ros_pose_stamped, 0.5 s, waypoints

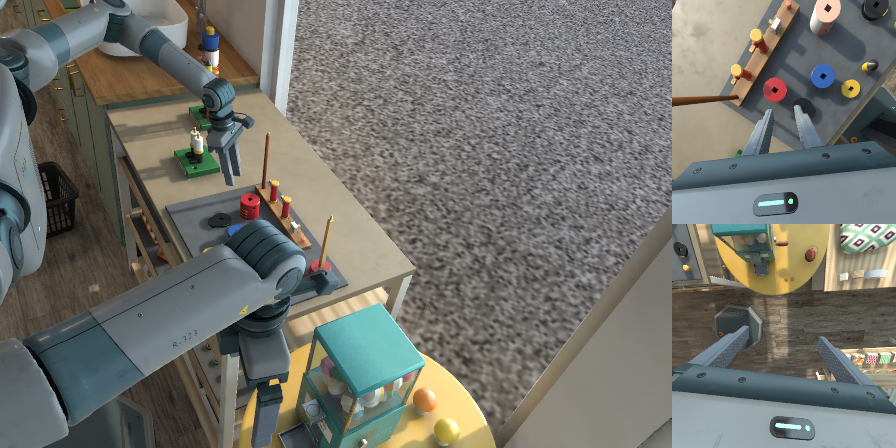R 408 -495 483, 0 0 -100, 0 -100 0, 128. L 575 370 151, 17 -12 -98, -59 -81 -1, 39. Base. Camera 284 -872 1168, 35 66 -67, 93 -33 16
right_pose: {position: {x: 0.4081, y: -0.4952, z: 0.4831}, orientation: {x: -1.000, y: 0.000, z: 0.001, w: 0.000}}
right_gripper: {position: 0.1280}
left_pose: {position: {x: 0.5751, y: 0.3696, z: 0.1509}, orientation: {x: 0.946, y: -0.307, z: 0.100, w: 0.028}}
left_gripper: {position: 0.0385}
base: {forward: 0.0000, left: 0.0000, turn_left: 0.000}

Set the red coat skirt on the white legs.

right_pose: {position: {x: 0.4080, y: -0.4956, z: 0.4825}, orientation: {x: -1.000, y: 0.000, z: 0.000, w: 0.001}}
left_pose: {position: {x: 0.5634, y: 0.2385, z: 0.1385}, orientation: {x: 0.975, y: -0.151, z: 0.164, w: 0.024}}
left_gripper: {position: 0.0323}
base: {forward: 0.0000, left: -0.0001, turn_left: 0.000}
